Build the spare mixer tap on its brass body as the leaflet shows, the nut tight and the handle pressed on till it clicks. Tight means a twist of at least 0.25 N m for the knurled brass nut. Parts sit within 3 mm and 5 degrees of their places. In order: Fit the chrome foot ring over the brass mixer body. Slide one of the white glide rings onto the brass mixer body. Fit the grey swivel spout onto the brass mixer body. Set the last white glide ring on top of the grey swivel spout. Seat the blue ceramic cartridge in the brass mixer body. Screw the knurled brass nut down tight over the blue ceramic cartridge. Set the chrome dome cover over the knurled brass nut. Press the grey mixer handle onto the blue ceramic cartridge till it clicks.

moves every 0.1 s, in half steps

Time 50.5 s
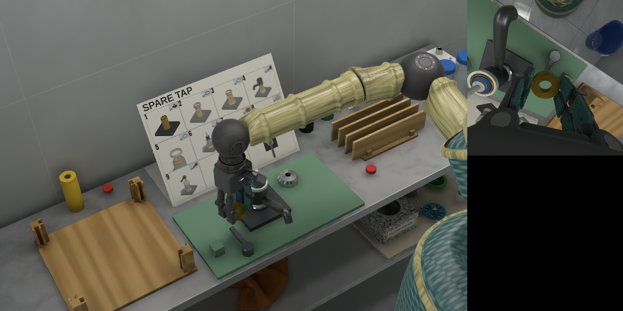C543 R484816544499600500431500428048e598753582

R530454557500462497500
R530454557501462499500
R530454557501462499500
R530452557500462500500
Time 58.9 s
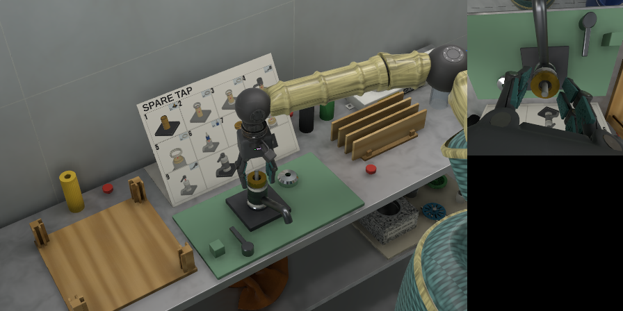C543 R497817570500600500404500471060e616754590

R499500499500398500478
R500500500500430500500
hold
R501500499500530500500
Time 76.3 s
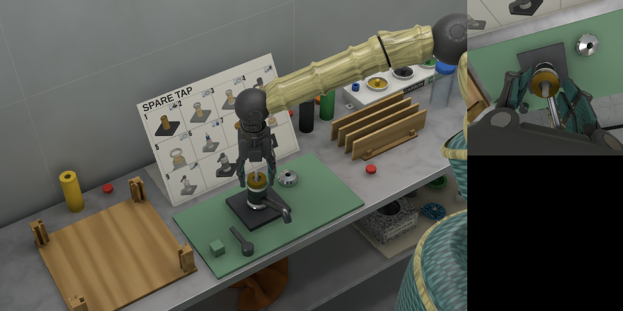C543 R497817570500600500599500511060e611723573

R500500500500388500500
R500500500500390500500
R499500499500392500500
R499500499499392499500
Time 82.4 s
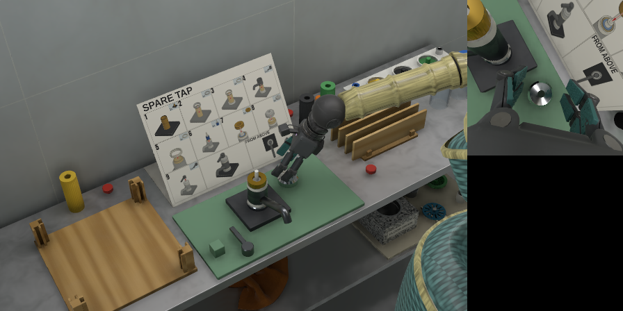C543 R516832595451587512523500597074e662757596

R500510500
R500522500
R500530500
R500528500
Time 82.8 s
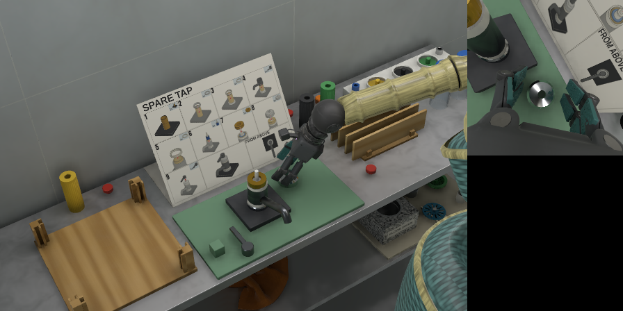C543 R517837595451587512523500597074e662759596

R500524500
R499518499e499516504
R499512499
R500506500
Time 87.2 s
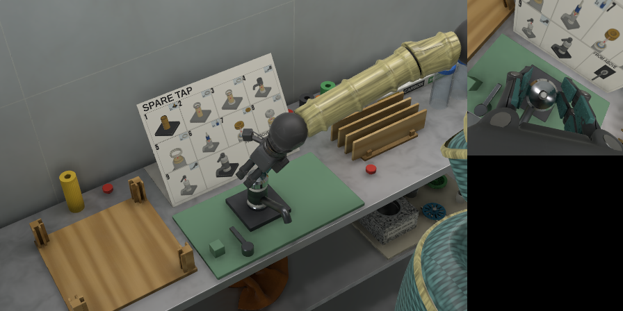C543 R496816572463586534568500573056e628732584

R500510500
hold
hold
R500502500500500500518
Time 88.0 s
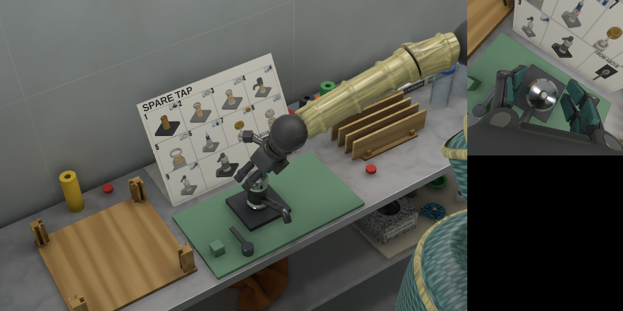C543 R495816572463586534568500573074e628733584

R500472500
R501450499
R501426496499502499500e512476490
R498426485496504496474e502474486
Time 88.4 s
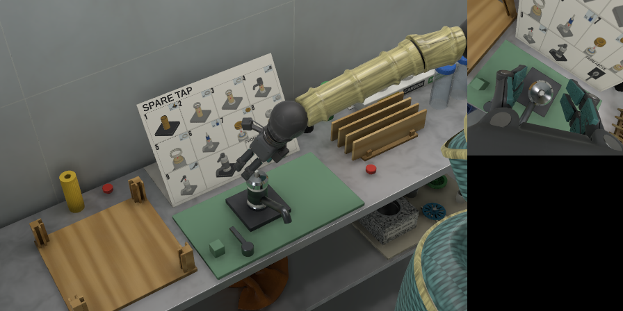C543 R496804571464587534569500573074e630729583

R492454458488508489500
R489494435481512485500
R487536426478514483500
R487562428476516481500
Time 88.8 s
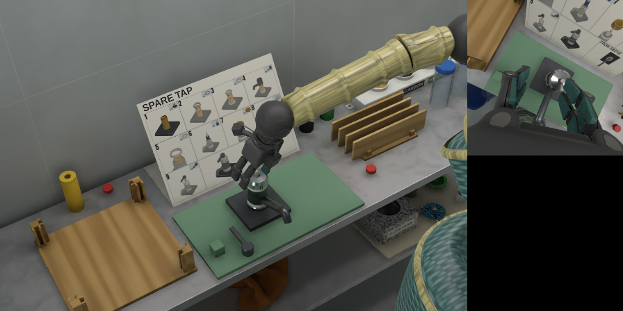C543 R494804559475593526574502567065e621726579

R488570430478516483500
R488570427478514483500
R488570427478514483500
R488570430478514483500
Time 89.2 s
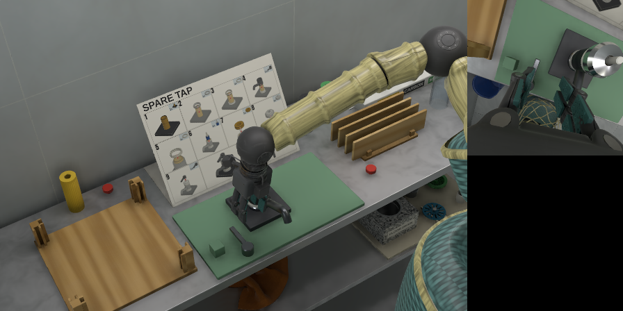C543 R491821542492599510582501557048e607733578

R490568434479512484500
R492560447484510488500
R496550469491506492500
R499534486496504496500
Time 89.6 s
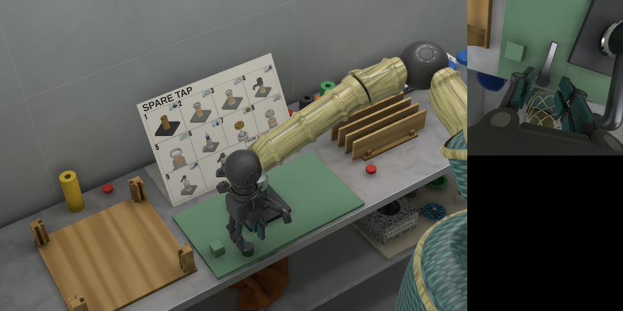C543 R489833532500600501586499551048e597742577

Re497516506
R500502500
hold
hold
hold
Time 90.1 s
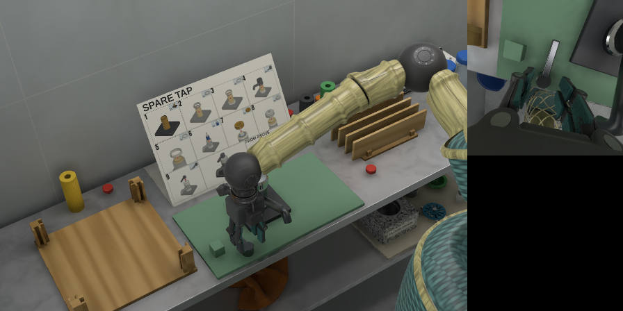C543 R489834532500600500586499551048e596744578

hold
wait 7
R500510497
R498520496
R498526496
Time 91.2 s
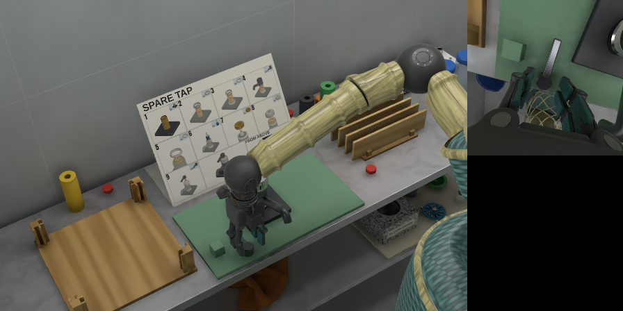C543 R489837531501600500586499551048e595745578

R499526499
R500522500
R500516500
R500510500
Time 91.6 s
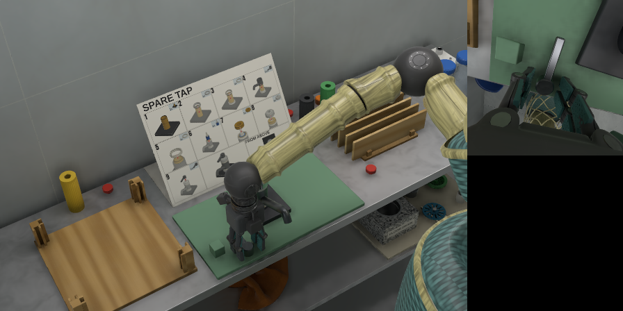C543 R489841531501600500586499551048e594747578

R500506500
hold
hold
hold
R500500500500500500460
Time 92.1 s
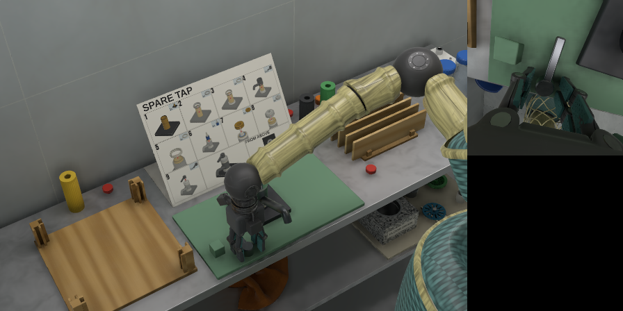C543 R489842531500600500586499551048e594747578

R500500500500500500460
R500500500500500500460
R500500500500500500490
R500488500500496500490
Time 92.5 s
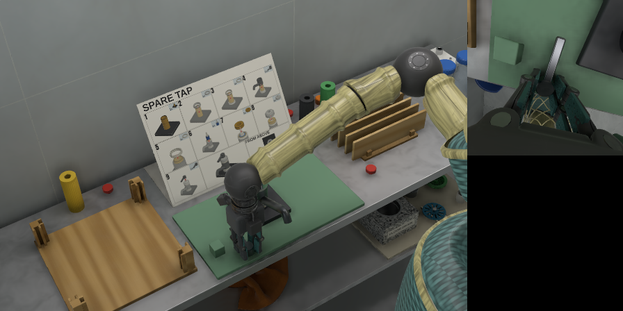C543 R489842531500600500586499551029e594747578

R501470501500492500490
R503452514500484500500
R506444532500474500500
R509442546500468500500
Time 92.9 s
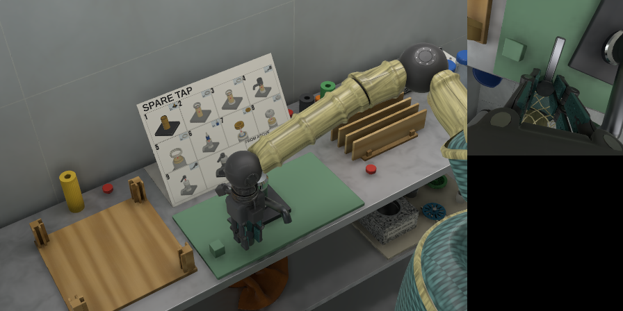C543 R490833535500600500579500561028e598744579

R512440552500464500500
R512438552500462500500
R511438553500464500500
R510440555501464499500
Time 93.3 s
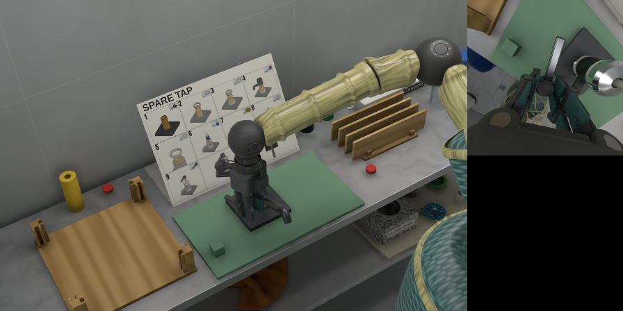C543 R492820546500600500560500580028e606743582

R511440553501464499500
R511438553500464500500
R511438553500464500500e526500510
R511442553500464500500
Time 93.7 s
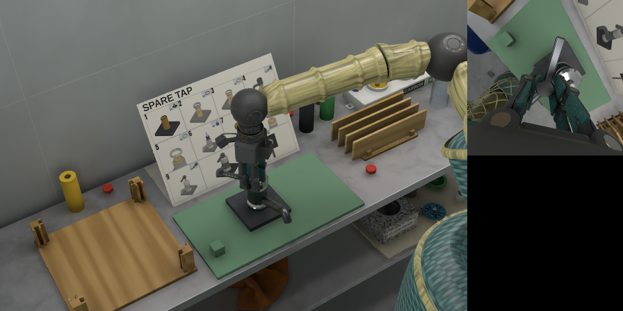C543 R495806558500600500536500593028e612742584

R511448553501462499500
R511468545501464499500
R506498532501466499500
R502522521500472500500
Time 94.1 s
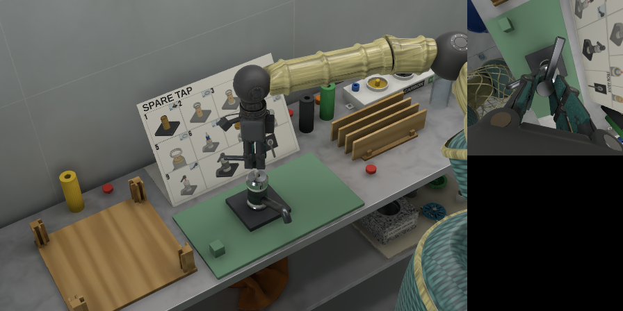C543 R497800568500600500509500600028e616743586

R502534510500480500500
R502528504500464500500
R500514500500428500500
R499504499500404500500
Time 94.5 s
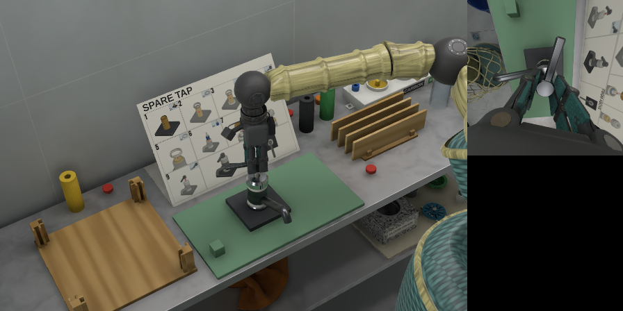C543 R497805569500600500476500597028e616748588

R500500500501396499500e496534510
R501498499500394497500
R500500500499394499500
R499498499499396499500
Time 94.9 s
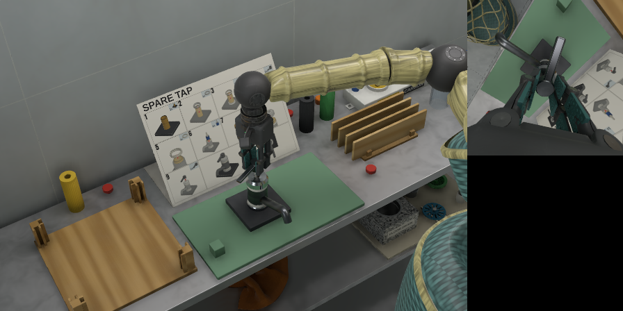C543 R497805569500600500414500552028e616755590

R500500500500394500500
R500500500500394500500e496530507
R500500500501396499500
R499500499501402499500
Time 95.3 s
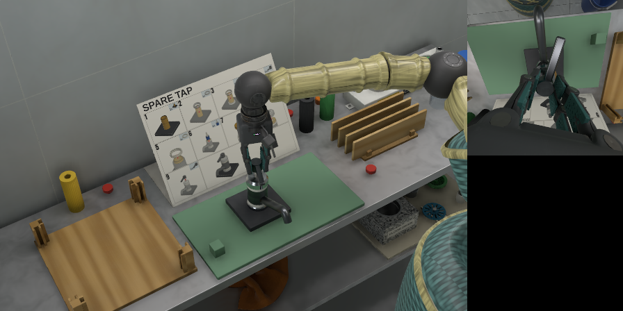C543 R497805570500600500403500476028e615760591

R500498497499438499500
R501500499500478500500
hold
R500500500500500500500
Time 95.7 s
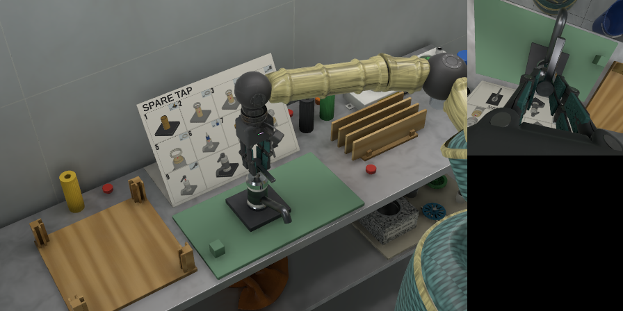C543 R497805569500600501414500450028e615761591

hold
hold
hold
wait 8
R500506500500502500500
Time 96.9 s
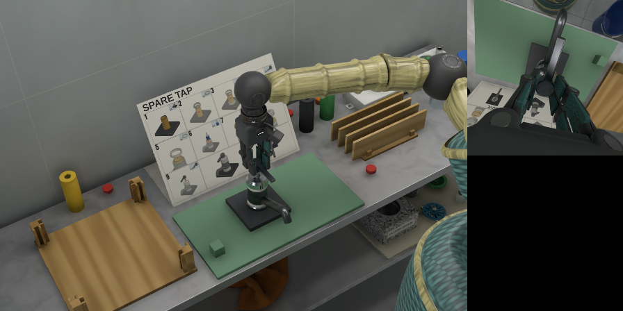C543 R497805569500600500413500450028e615762591

R500514500
R500518500500502500500
R500516500
R500516500
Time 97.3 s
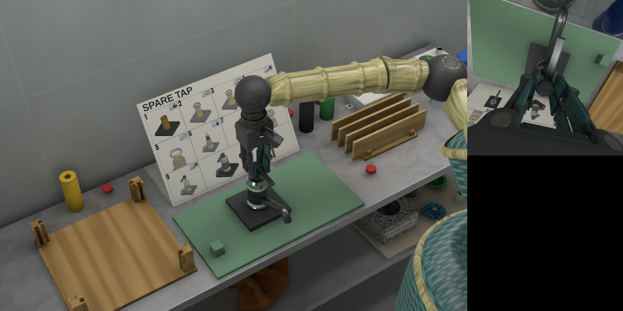C543 R497809570500600500413500451028e615763592

R500518500
R500518500
R500518500
R500526500
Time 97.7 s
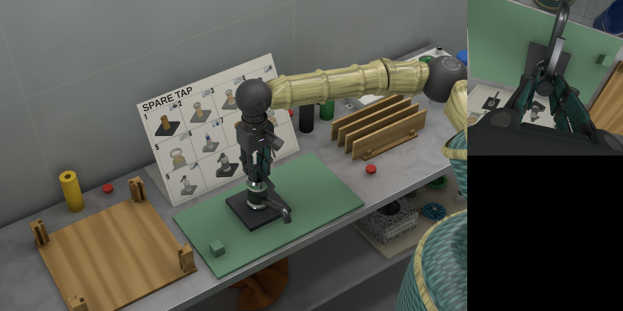C543 R497811570499600500413500451028e615764592

R500532500
hold
R500532500
hold
hold
